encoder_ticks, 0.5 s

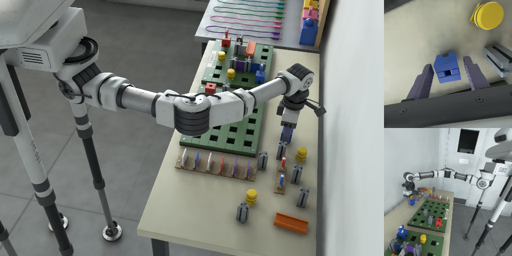R joints 21 93 -95 70 -85 86 -123, 851 157 860, 0 0 -100, -13 -99 -1, 52. Torso joints 606. Base. Camera 760 -872 1807, -16 71 -69, 98 22 0
2282,3111,963,2845,1082,3025,643,52,606,0,0,2048

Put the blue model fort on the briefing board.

2282,3110,963,2845,1082,3024,643,0,606,0,0,2048
